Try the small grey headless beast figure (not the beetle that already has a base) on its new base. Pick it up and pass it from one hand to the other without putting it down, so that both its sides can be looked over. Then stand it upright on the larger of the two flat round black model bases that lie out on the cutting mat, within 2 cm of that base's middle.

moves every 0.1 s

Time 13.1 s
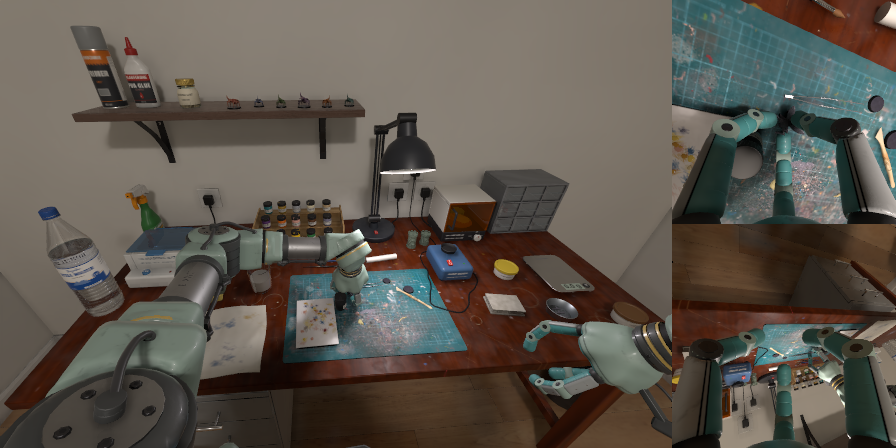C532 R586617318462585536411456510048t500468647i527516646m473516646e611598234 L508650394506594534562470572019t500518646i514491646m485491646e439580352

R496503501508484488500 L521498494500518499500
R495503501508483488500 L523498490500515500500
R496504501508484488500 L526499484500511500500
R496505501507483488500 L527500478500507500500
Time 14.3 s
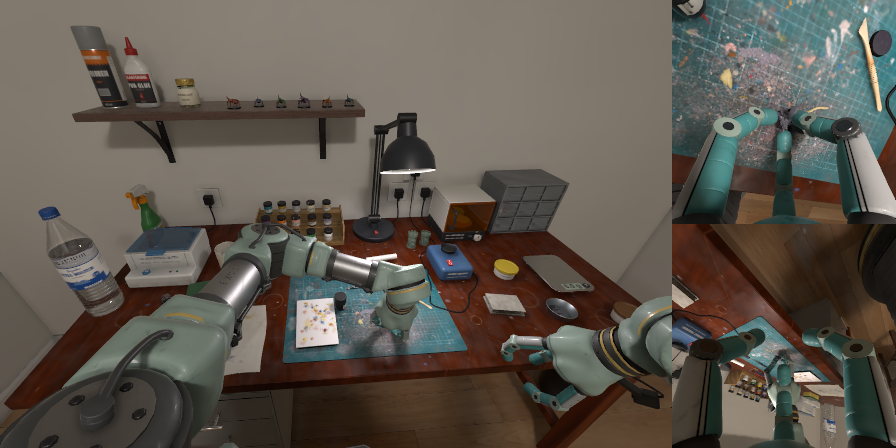C532 R582622320478589540412499453048t500468647i527516646m473516646e603606238 L532649366504594534557470577019t500518646i517493647m487493646e461580354

R495504501505486489500 L532500467500481500500e555487497
R496503501505488490500 L529500473500483500500i495500498m500500499e549489495
R497502500504491493500 L524500480500487500500e540492494
R498501500503493494500 L518500485499490500500e531495494
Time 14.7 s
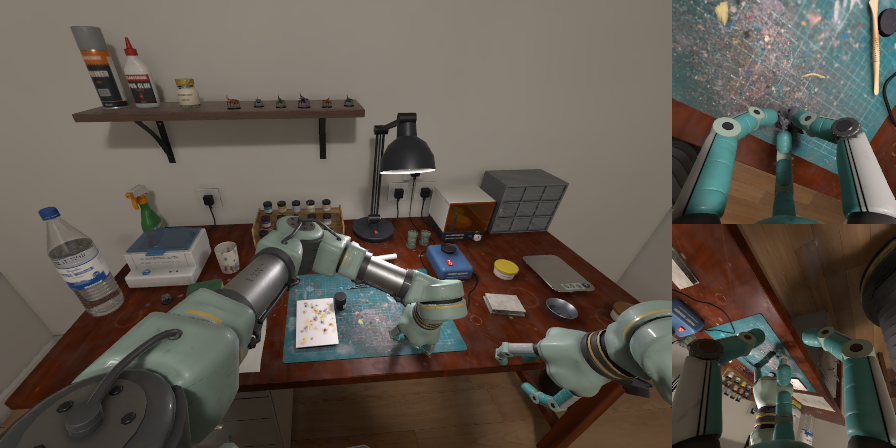C532 R581623321482589542421512440048t500468647i527516646m473516646e601608238 L542649356497594534540470587019t500518646i517493646m486492645e477576353

L511500490
hold
R499499499 L502500498500499500500
hold
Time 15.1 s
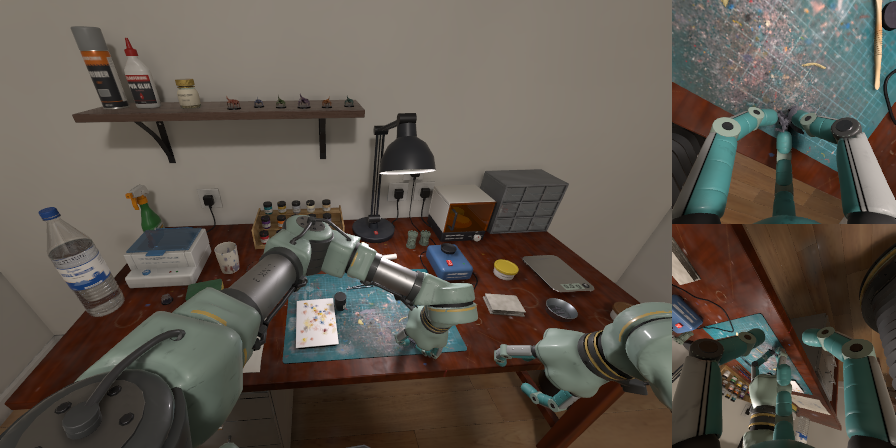C532 R581624321483589542423515438048t500468647i527516646m473516646e600609238 L544650354495594534537470588019t500518646i517493646m486492645e482575352

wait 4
R500498498
R500497498
L500500499
hold
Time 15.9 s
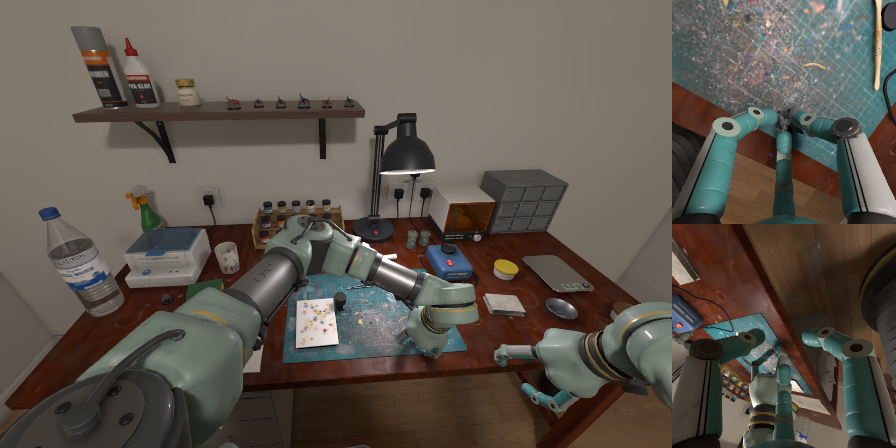C532 R581624321483589542423515439048t500468647i527516646m473516646e600609238 L544650354495594534537470588019t500518646i517492646m486492645e482575352

hold
L500499499500500500500
hold
hold
Lm502501500
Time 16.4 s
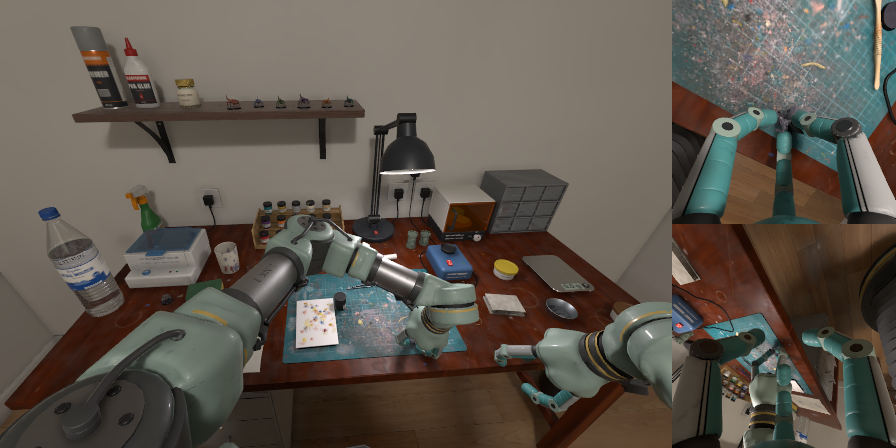C532 R581623321483589542423515439048t500468647i527516646m473516646e600609238 L544650354495594534537470588019t500518646i516492646m486492645e482575352

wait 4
Li496502498
Lt500499500i498501500m501500500
Lt500501500i501500500m499500500
Lt500502500i501499500m498499500e502497500
Lt500503500i503498500m497498500
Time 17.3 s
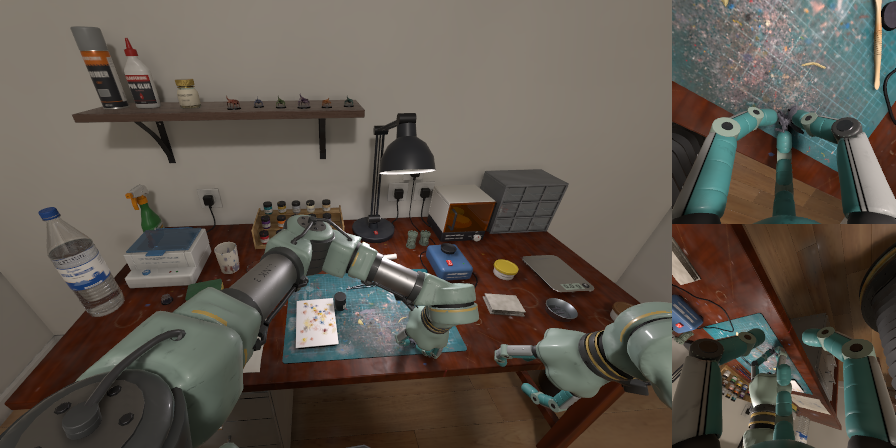C532 R581623321483589542422515439048t500468647i527516646m473516646e600609238 L544650354495594534537470588020t500519646i517492646m486492646e482575352

Lt500504500i504497500m496498500
Lt500509500i509494500m491495500
Lt500509500i509494500m490494501
Li506495500
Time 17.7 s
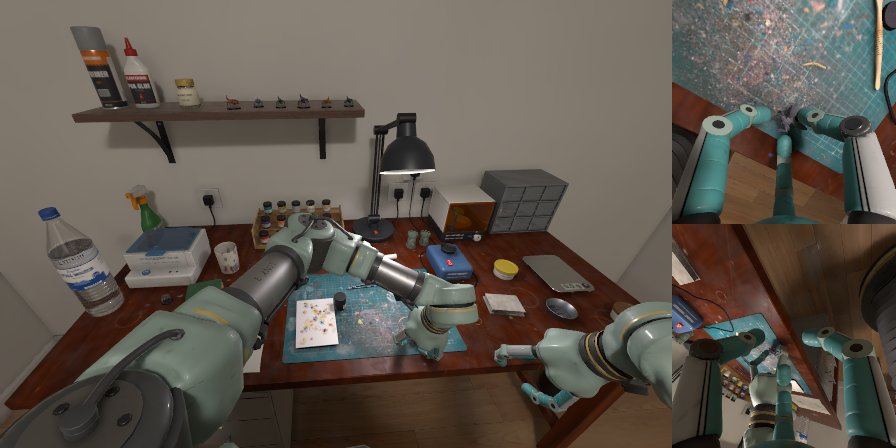C532 R583622326483589542423515438048t500468647i527516646m473516646e603607243 L546648359494594534536470589038t500528646i524487646m478488646e484572356

hold
Lm496497501
Lm496497501
Lm496497501e502497500
L500498499m495497501
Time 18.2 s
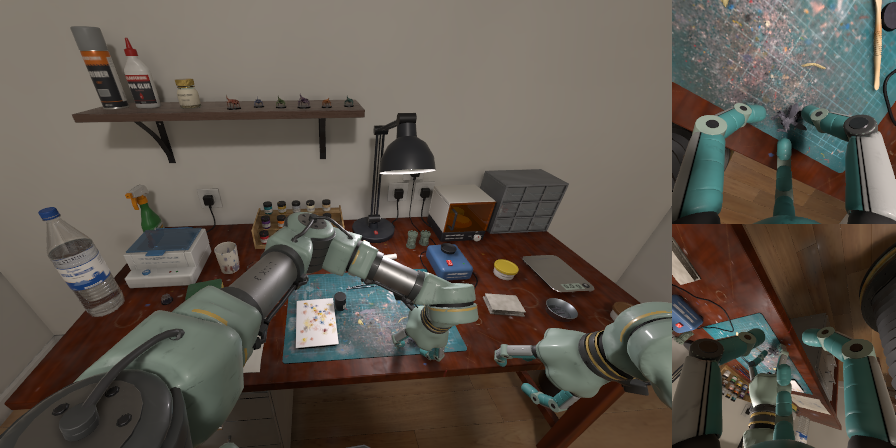C532 R581623321483589542423515438048t500468647i527516646m473516646e600609238 L544649354495594534536470588044t500530646i527484646m475486646e482574352

L500497499m495497501
Lm495496501
hold
L498492500
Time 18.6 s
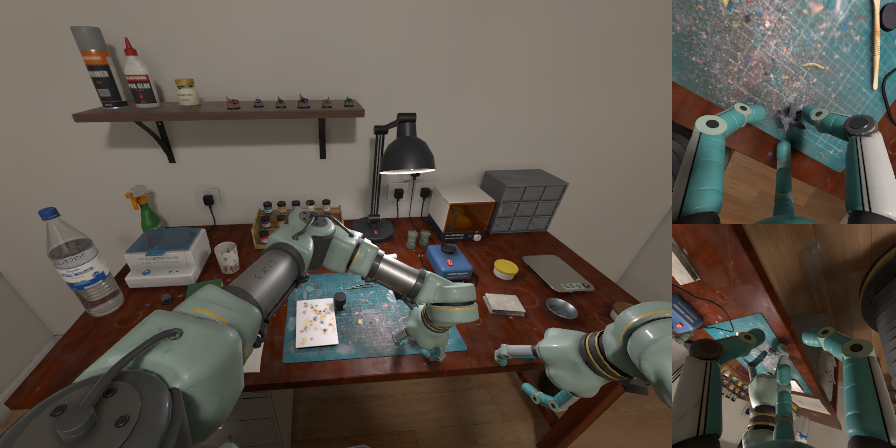C532 R583621326483589542423515438048t500468647i527516646m473516646e603607243 L546647359494594534536470589047t500530646i527484646m471483647e484571356

L497483501
L493471505498501497500m501501500
L488462509496504492500m502502500
R496499502500499499500 L484461513493507487500m503502500
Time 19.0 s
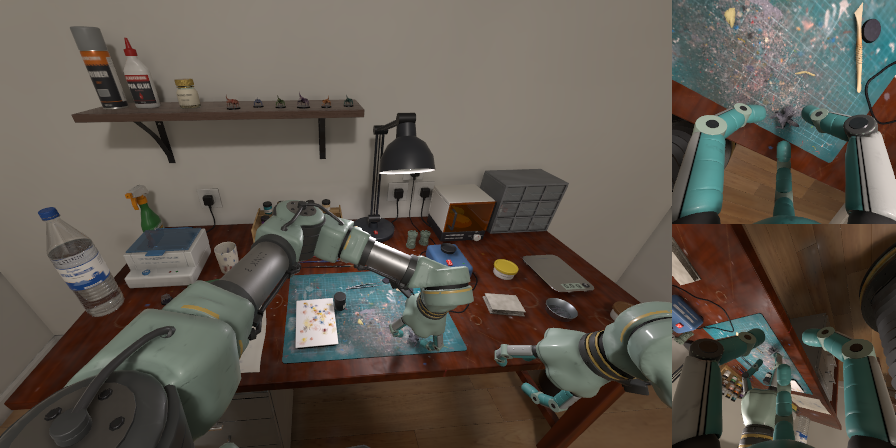C532 R583621326483589542423515438048t500468647i527516646m473516646e603607243 L543638361499595532536471588047t500530646i527484646m472483647e479566358

R490501506500498498500 L481466516491509484500
R481503514499497496500 L481472517490509482500
R474505520499496494500 L481477517489510481500
R466507528498495492500e471498533 L482478516490510480500
